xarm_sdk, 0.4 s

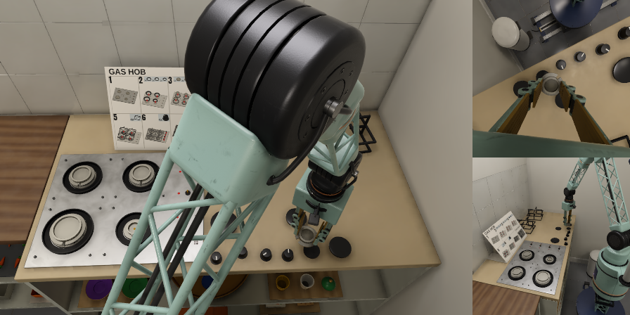R 469 -451 88, 0 -3 -100, 55 84 -2, 47. Camera 30 -202 1005, 61 -4 -79, -3 -100 3
arm.set_servo_cartesian([468.9, -451.0, 88.1, -178.6, 0.8, 147.0])
arm.set_gripper_position(228)

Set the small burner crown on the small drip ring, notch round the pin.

arm.set_servo_cartesian([483.1, -324.5, 87.6, -179.8, -0.1, 166.2])
arm.set_gripper_position(205)
